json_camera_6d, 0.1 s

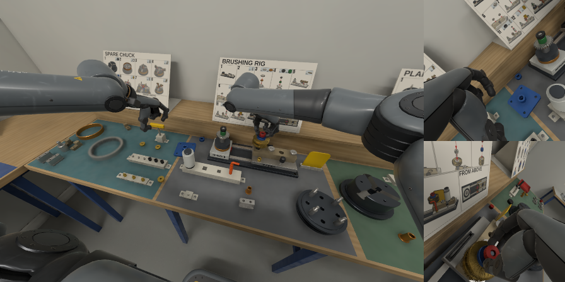R 215 -36 597, -1 74 67, 99 8 -9, 20, tips 17 28 123, 25 65 124, 6 64 124, -14 42 57. L -211 -62 534, -1 74 67, -43 61 -67, 29, tips 17 -15 108, 27 -77 109, 6 -44 75, -13 -40 67. Base. Head 15 42. Camera 1400, 0 -74 -67
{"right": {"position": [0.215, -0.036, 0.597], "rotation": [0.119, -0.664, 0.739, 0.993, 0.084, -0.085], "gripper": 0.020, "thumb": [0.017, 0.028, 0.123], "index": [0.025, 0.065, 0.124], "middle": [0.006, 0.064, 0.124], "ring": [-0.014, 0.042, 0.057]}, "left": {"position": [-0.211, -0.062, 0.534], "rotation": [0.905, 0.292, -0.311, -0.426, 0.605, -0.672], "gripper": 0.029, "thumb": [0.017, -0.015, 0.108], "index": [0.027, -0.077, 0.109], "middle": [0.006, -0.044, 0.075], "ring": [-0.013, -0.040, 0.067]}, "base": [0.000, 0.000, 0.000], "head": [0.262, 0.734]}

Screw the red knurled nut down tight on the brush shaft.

{"right": {"position": [0.215, -0.036, 0.596], "rotation": [0.171, -0.659, 0.732, 0.985, 0.112, -0.130], "gripper": 0.005, "thumb": [0.019, 0.041, 0.119], "index": [0.024, 0.058, 0.122], "middle": [0.006, 0.058, 0.121], "ring": [-0.013, 0.041, 0.057]}, "left": {"position": [-0.211, -0.062, 0.534], "rotation": [0.904, 0.292, -0.311, -0.427, 0.605, -0.672], "gripper": 0.030, "thumb": [0.017, -0.015, 0.108], "index": [0.026, -0.078, 0.109], "middle": [0.006, -0.044, 0.074], "ring": [-0.013, -0.040, 0.067]}, "base": [0.000, 0.000, 0.000], "head": [0.262, 0.734]}
